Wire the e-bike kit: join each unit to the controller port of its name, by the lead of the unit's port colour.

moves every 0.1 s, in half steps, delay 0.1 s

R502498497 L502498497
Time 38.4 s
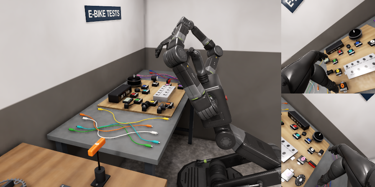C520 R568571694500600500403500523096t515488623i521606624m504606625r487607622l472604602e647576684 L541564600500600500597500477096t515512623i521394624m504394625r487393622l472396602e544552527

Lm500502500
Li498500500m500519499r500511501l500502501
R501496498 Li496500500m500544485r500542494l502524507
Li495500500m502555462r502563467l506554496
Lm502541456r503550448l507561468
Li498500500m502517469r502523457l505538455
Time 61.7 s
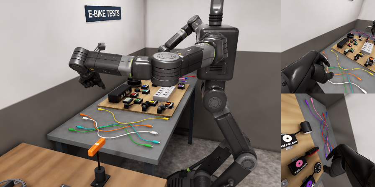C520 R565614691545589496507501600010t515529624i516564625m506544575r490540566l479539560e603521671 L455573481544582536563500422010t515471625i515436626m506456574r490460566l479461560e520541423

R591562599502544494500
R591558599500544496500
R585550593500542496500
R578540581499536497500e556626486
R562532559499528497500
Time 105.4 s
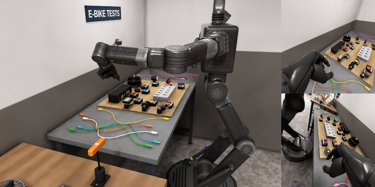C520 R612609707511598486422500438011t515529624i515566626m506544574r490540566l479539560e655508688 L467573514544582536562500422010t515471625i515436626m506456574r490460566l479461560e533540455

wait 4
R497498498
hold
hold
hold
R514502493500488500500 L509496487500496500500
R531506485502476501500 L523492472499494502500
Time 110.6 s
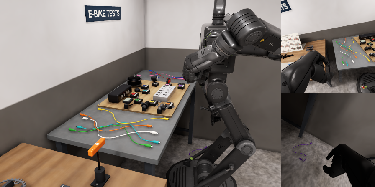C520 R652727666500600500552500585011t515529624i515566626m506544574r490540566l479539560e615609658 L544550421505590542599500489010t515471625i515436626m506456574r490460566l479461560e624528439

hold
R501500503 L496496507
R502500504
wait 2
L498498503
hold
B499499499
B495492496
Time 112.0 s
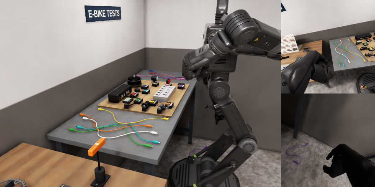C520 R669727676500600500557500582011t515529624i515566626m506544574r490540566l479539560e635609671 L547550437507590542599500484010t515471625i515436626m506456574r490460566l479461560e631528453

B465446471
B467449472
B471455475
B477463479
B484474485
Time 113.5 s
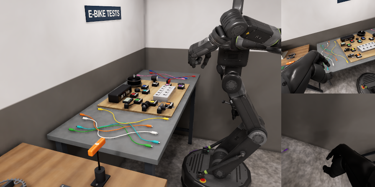C520 R708727693500600500566500575011t515529624i515566626m506544574r490540566l479539560e670609691 L559550471512590541596500472010t515471625i515436626m506456574r490460566l479461560e641528474

hold
hold
R499502502 L500498504
R500506500e506506499 L500504504e502510501
R500514500e509514501 L498512503e500522500
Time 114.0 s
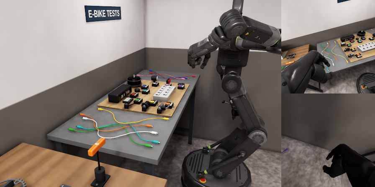C520 R708727693500600500566500575011t515529624i515566626m506544574r490540566l479539560e670609691 L558550470512590541596500472010t515471625i515436626m506456574r490460566l479461560e641528474

R501522503e509522504 L498522503e500532500
R499530502e508530503 L499528502e500538500
R499538502e506538502 L498536503e500544500
R500544500e507544500 L498542503e499550502
R502550501e506548494 L498550503e501554503
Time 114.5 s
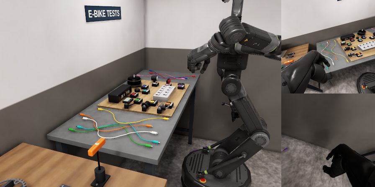C520 R708735693500600500566500575011t515529624i515566626m506544574r490540566l479539560e672617691 L558557470512590541596500472010t515471625i515436626m506456574r490460566l479461560e640538474

R500556500e507552485 L498556503e502554504
R500554500e506552487 L498554503e502552504
R500548500e504548498 L498546503e500550504
R501546503e502548501 L498544503e500550504
R499546502e501548503 L498544503e498550506
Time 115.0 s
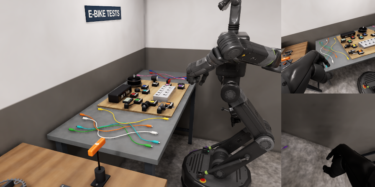C520 R708747693500600500566500575011t515529624i515566626m506544574r490540566l479539560e673629689 L558570470512590541596500472010t515471625i515436626m506456574r490460566l479461560e640550474

R499546502e500548500 L498546503e498550506
R502542501498500499500e500546504 L498542503e497548505
R502542501e500544504 L498540503498500499500e497546505
R500544500e500546500 L498542503e496546507
R500546500e501548498 L498544503e497546508
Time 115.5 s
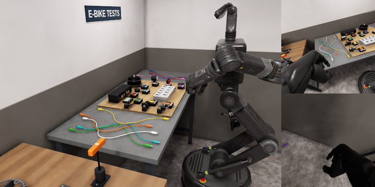C520 R709758693501600499566500575011t515529624i515566626m506544574r490540566l479539560e673640690 L558581471512591541596500472010t515471625i515436626m506456574r490460566l479461560e639562476

R500544500e499548502 L498544503e497546508
R502542501e497548505 L499542502e497546508
R500544500e494550501 L499544502e496548509
R500546500e494550498 L498544503501500498500e495548508
R501544498e491550499 L498544503e495548508
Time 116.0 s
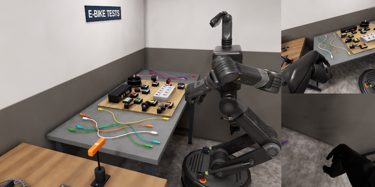C520 R709769693501600499566500575011t515529624i515566626m506544574r490540566l479539560e671652690 L558592471512591540596500472010t515471625i515436626m506456574r490460566l479461560e638573477

R502542501501500498500e490550501 L498542503e495546508
R502542501e489550502 L498542503e495546511
R500544500e488552504 L498542503e495548511
R500546500e486554503 L498544503e495550511
R502546501498500499500e483554504 L498544503e492550512
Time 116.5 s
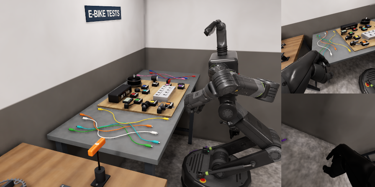C520 R709781692501600500566499575011t515529624i515566626m506544574r490540566l479539560e668664691 L558605471513590541596499472010t515471625i515436626m506456574r490460566l479461560e636584480

R500548500e483554501 L499546502498500499500e492550512
R500544500e483554504 L499544502e492550512
R500546500e483556501 L499546502e492552512
R499542502e482554505 L499542502e491548513
R500544500e483556504 L498542503e490548512
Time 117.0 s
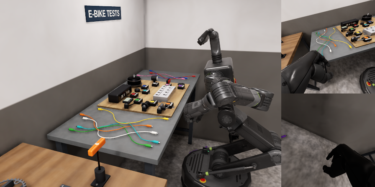C520 R709792692502600499566500575011t515529624i515566626m506544574r490540566l479539560e664677692 L557616471513591540596499472010t515471625i515436626m506456574r490460566l479461560e634597483

R500544500e482556505 L500542504e490550512
R502544501e481558504 L500542504e489552514
R499544502e478560505 L501544503e487552513
R500544500e479560503 L499542502e487552513
R498544499e478560505 L499542502e484554514
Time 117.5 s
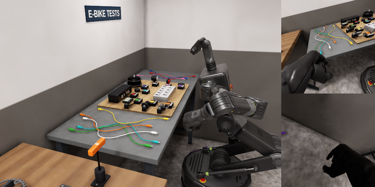C520 R709802693502600499566500575011t515529624i515566626m506544574r490540566l479539560e659691693 L558626471513591540596498472010t515471625i515436626m506456574r490460566l479461560e631609486

R498544499e480560506 L499542502e484554514
R496546502e477562506 L501542503e484556514
R498546503e475562505 L502542501e484556514
R498542503e475564510 L502538501e481556514
R496534502502500501500e472562518 L500532500502500501500e480552513
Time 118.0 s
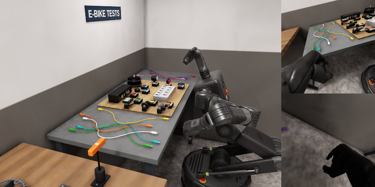C520 R709813692502600499566500575011t515529624i515566626m506544574r490540566l479539560e653706695 L558636471513591540596499472010t515471625i515436626m506456574r490460566l479461560e627622489

R495528504e476552518 L501524503e479546510
R496520502501500503500e484536511 L502516501e487536506
R496512502e492518502 L502508501499500502500e492526502
R497506501 L502502501
R498502499
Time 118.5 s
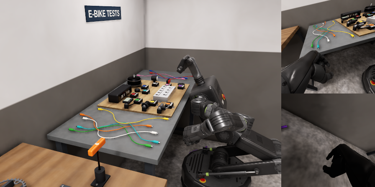C520 R708818693500600500566500575011t515529624i515566626m506544574r490540566l479539560e649714698 L558641471512591541596500472010t515471625i515436626m506456574r490460566l479461560e624630491

hold
hold
hold
R481504504497500501500
R457508508496498502500
R429514514494498506500e457498527
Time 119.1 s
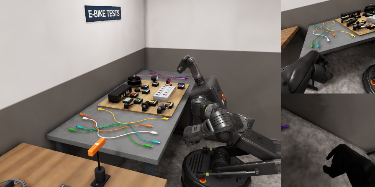C520 R705819693500600499566501575011t515529624i515566626m506544574r490540566l479539560e647714700 L558641470512591541596500472010t515471625i515436626m506456574r490460566l479461560e624630491

R418518514493498507500e449496527
R408520517493500507500e449494531
R408522517492500505500e459490533
R408522514492500505500e472486532
R407524511e486486529
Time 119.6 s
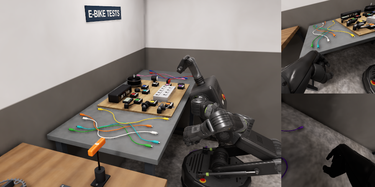C520 R684823697495600494565508575011t515529624i515566626m506544574r490540566l479539560e637712707 L558641471512591541596500472010t515471625i515436626m506456574r490460566l479461560e624630491

R406524509497498505500e493488522
R406526509e482496512
R406526506498500503500e468500501
R404530505e458506492
R408530503497500501500e456508484
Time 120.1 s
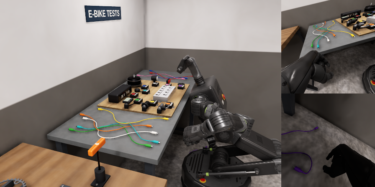C520 R662829699492599491565512575011t515529624i515566626m506544574r490540566l479539560e631711709 L558641471512591541596500472010t515471625i515436626m506456574r490460566l479461560e624630490

R412530500
R428522501
R451516499 L502498501
R476508501
hold
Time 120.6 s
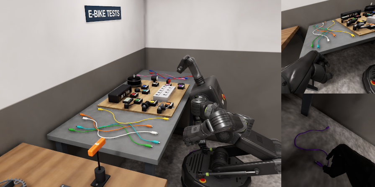C520 R644835699492599490565512575011t515529624i515566626m506544574r490540566l479539560e624712705 L558641471512591541596500472010t515471625i515436626m506456574r490460566l479461560e624630491

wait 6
R501500498
hold
hold
hold
R502516501499500502500
R503536499498500503500
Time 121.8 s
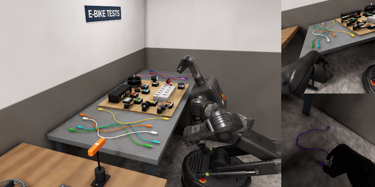C520 R644835699492599490565512575011t515529624i515566626m506544574r490540566l479539560e624713705 L558641471512591541596500472010t515471625i515436626m506456574r490460566l479461560e624630490

R503548499
R503546499498500503500
R500532500
R501518498
R500512500
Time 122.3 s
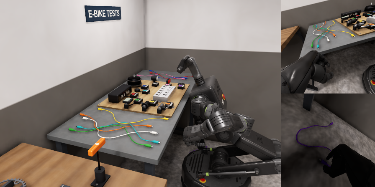C520 R644845699490599489564515575011t515529624i515566626m506544574r490540566l479539560e629718691 L558641470512591541596500472010t515471625i515436626m506456574r490460566l479461560e624630491

R502512501
R499510502
R500508500
hold
hold
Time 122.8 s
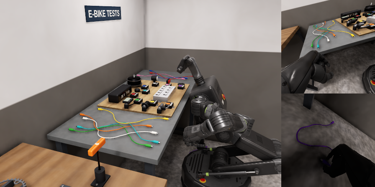C520 R644847699490599489564515575011t515529624i515566626m506544574r490540566l479539560e631720685 L558641471512591541596500472010t515471625i515436626m506456574r490460566l479461560e624630491

hold
hold
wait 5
R499506502t500503500i500497500
R499508502
Rt500502500i500497499
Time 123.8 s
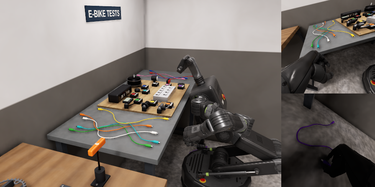C520 R645848700490599490564514575007t515531624i516562625m506544574r490540566l479539560e632720680 L558641470512591541596500472010t515471625i515436626m506456574r490460566l479461560e624630491

Rt501511497i502490497m500500498r500500498l500501498
Rt502521493i504480492m500500497r500500497l501500497
Rt503527489i505473488r500500497l501500497
Rt502522490i503477489m501500497r500500497l501500497
Rt502519492i502481491m501500497r500500497
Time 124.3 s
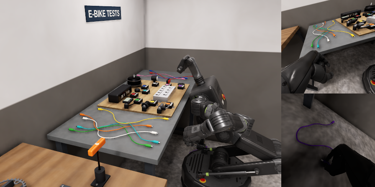C520 R644848699490599489564515575000t515538623i517557624m506544571r490540562l479539556e632721678 L558641470512591541596500472010t515471625i515436626m506456574r490460566l479461560e624630491

Rt502513495i502486495m500500497r500500497l500500498
Rt501507497i501491497m500500497r500500497l500501498
Rt501502499i501496499m500500497r500501498
R499498497t501501500i500498500m500500499r500502499
R499494497
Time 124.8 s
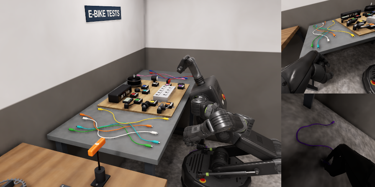C520 R644848699490599489564515575000t515536623i516558624m507544566r490541559l479540553e632721679 L558641470512591541596500472010t515471625i515436626m506456574r490460566l479461560e624630491

R501484498r500501501l500500501
R500472500t501504499i501496499
R499460502t500503499
R500452500t499495502i499505502m500498505r500497504l501498503
R502450501l501498503
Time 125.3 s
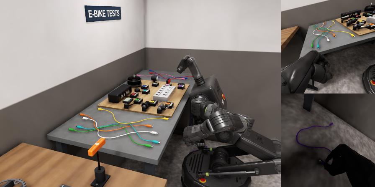C520 R644841699490599489564515575000t516538623i517556624m507543568r490541561l479540555e626716698 L558641471512591541596500472010t515471625i515436626m506456574r490460566l479461560e624630491

R500464500i499505501
Rm500500502r500500502l500500502
Rm500501502
Rr500501501
R500504500t500497500i499503500r500501501l500501501
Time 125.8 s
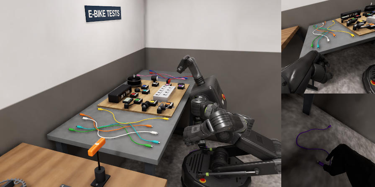C520 R644837699490599489564515575004t515533625i516561625m507543573r491539565l479538558e625713704 L558641471512591541596500472010t515471625i515436626m506456574r490460566l479461560e624630491

R500516500494500501500m500501501
R503530499492500502500r500501501
R504540498490500501500i500501500
R503538499492500502500
R500530500
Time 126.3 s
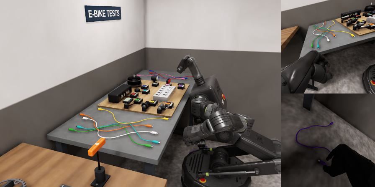C520 R644844699489598483564520574009t515530625i515563625m507544574r491540566l479539559e628716697 L558641471512591541596500472010t515471625i515436626m506456574r490460566l479461560e624630491

R500522500
R498520499
R500516500
R500510500
hold
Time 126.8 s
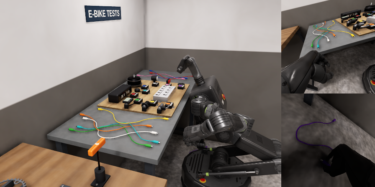C520 R645848699488598483564520574008t515530625i515562625m507544574r491540566l479539559e631719687 L558641470512591541596500472010t515471625i515436626m506456574r490460566l479461560e624630491

hold
Ri499503501
Ri499504501
hold
Ri499505501
hold
Ri499506502
R497502498501500498500
R496502495503500495500i499507502
R493502493506500494500
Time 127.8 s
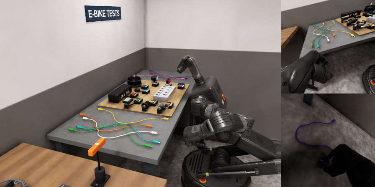C520 R645848699490598484564519574007t515530625i516561625m507544574r491540566l479539559e631720685 L558641470512591541596500472010t515471625i515436626m506456574r490460566l479461560e624630491

R491502492507498493500i499508502
R493502493506498494500i499508501
hold
Ri499507501
hold
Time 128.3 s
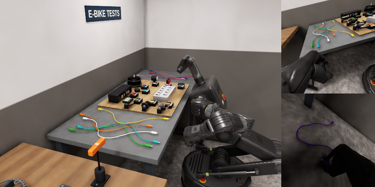C520 R644848698494599489564512576009t515530625i515564625m507544574r491540566l479539559e631721678 L558641470512591541596500472010t515471625i515436626m506456574r490460566l479461560e624630491

hold
R498500499t500505500i500499501
Rt500506500i500496501
R498500499t500506500i501495500
Rt500505500i501492500
Rt500505500i501491499
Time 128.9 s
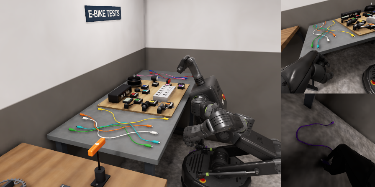C520 R644848698494599489564512576002t515536625i515562626m507544574r491540566l479539559e630721680 L558641471512591541596500472010t515471625i515436626m506456574r490460566l479461560e624630491

Rt500500499i501491499
Rt500504499i501492498
Rt501509497i502489496m500500498r499500498l500500499
Rt501510497m500500497r500500497l501500497
R498500496m500500497r500500497
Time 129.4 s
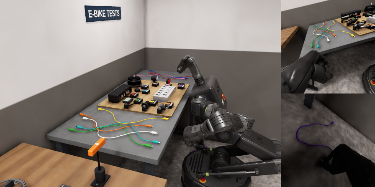C520 R644848698494599489564512576000t515536625i516558626m507544573r490540565l479539559e630721681 L558641471512591541596500472010t515471625i515436626m506456574r490460566l479461560e624630491

Rm500500497r500500497l501500497
Rm500500497r500500497
Rm500500497r500500497l500500498
hold
Rm500500497r500501498l500501498
